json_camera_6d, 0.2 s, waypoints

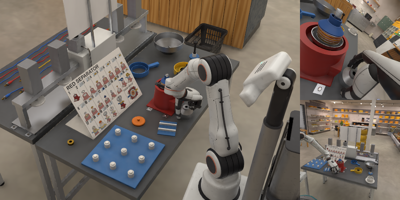R 187 59 1929, 1 76 65, 67 -49 56, 84, tips 21 14 177, 34 119 178, 9 119 178, -14 57 94, -30 55 84. Base. Camera 2086, 0 -76 -65
{"arm": {"position": [0.187, 0.059, 1.929], "rotation": [-0.742, -0.434, 0.511, 0.670, -0.490, 0.558], "gripper": 0.084, "thumb": [0.021, 0.014, 0.177], "index": [0.034, 0.119, 0.178], "middle": [0.009, 0.119, 0.178], "ring": [-0.014, 0.057, 0.094], "little": [-0.030, 0.055, 0.084]}, "base": [0.000, 0.000, 0.000]}

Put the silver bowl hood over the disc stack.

{"arm": {"position": [0.187, 0.059, 1.929], "rotation": [-0.742, -0.434, 0.511, 0.670, -0.490, 0.557], "gripper": 0.074, "thumb": [0.021, 0.019, 0.177], "index": [0.034, 0.114, 0.178], "middle": [0.009, 0.114, 0.178], "ring": [-0.014, 0.057, 0.093], "little": [-0.030, 0.056, 0.084]}, "base": [0.000, 0.000, 0.000]}
